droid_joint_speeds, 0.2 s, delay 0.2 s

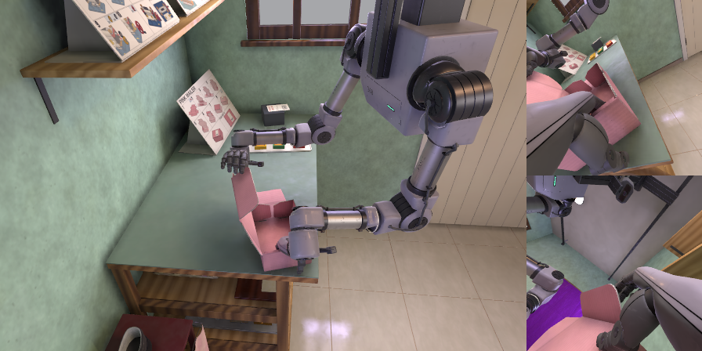R joints 12 11 82 124 -80 -93, 483 -68 1021, 22 95 -24, -1 25 97, 61, tips 15 9 125, 24 85 125, 5 85 125, -14 85 121, -36 86 110. L joints -4 -6 106 32 -101 -84, 348 132 817, 1 -2 -100, 1 100 -2, 44, tips 15 -17 124, 23 -76 125, 5 -76 125, -13 -77 122, -34 -77 109. Torso joints 532. Base. Camera 553 811 1653, -13 -80 -58, -98 19 -4

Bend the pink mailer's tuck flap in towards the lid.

[0.00, 0.00, 0.00, 0.00, 0.00, 0.00, 0.35, 0.000, 0.000, 0.000, 0.000, 0.000, 0.000, 0.000, 0.000, 0.000, 0.000, 0.000, 0.000, 0.000, 0.000, 0.000, 0.00, 0.00, 0.00, 0.00, 0.00, 0.00, 0.56, 0.000, 0.000, 0.000, 0.000, 0.000, 0.000, 0.000, 0.000, 0.000, 0.000, 0.000, 0.000, 0.000, 0.000, 0.000, 0.000, 0.000, 0.000, 0.00]
